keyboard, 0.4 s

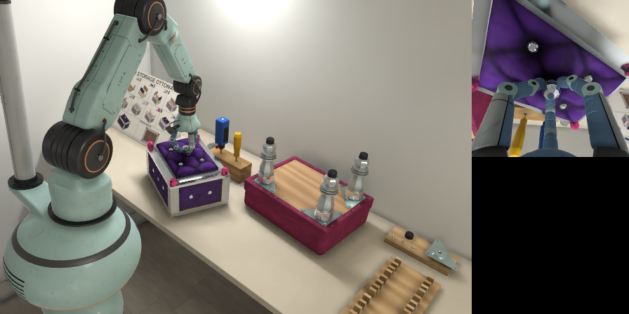R -133 731 1262, -1 100 0, -45 -1 90, 23, tips 0 -18 145, 18 10 146, -17 10 145. Base. Camera 903, 3 51 86, 100 -6 0

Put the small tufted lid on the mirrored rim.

> a1 r2 z3 thumb -1 -27 14 index 37 20 28 middle -34 15 23
